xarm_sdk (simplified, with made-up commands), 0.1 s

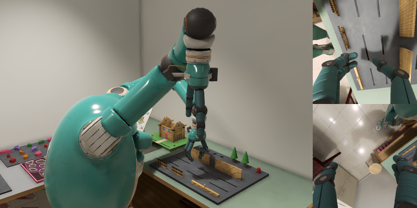R 307 -436 525, 0 0 -100, 0 100 0, 126, tips 0 -75 146, 12 74 147, -12 74 147. L 401 215 109, -5 -1 -100, 91 40 -5, 34, tips 0 26 145, 12 -25 147, -12 -25 147. Base. Camera 200 -1184 789, 1 96 -28, 100 -1 0
right.set_servo_cartesian([306.6, -436.4, 525.2, 180.0, 0.2, 180.0])
right.set_gripper_position(850)
right.move_thumb(0.0, -74.9, 145.6)
right.move_index(11.5, 73.6, 146.7)
right.move_middle(-11.5, 73.6, 146.7)
left.set_servo_cartesian([401.3, 215.3, 109.5, -177.4, -0.6, 113.8])
left.set_gripper_position(229)
left.move_thumb(0.0, 26.1, 145.2)
left.move_index(11.5, -24.8, 146.6)
left.move_middle(-11.5, -25.1, 146.7)
base.move(0.0, 0.0, 0.0)

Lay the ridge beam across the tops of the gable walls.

right.set_servo_cartesian([306.7, -436.6, 524.9, 179.9, 0.2, 180.0])
left.set_servo_cartesian([415.7, 158.1, 101.4, -177.5, -0.1, 122.8])
left.set_gripper_position(230)
left.move_thumb(0.0, 26.2, 145.2)
left.move_index(11.5, -24.7, 146.8)
left.move_middle(-11.5, -24.8, 147.0)
base.move(0.1, 0.0, 0.0)
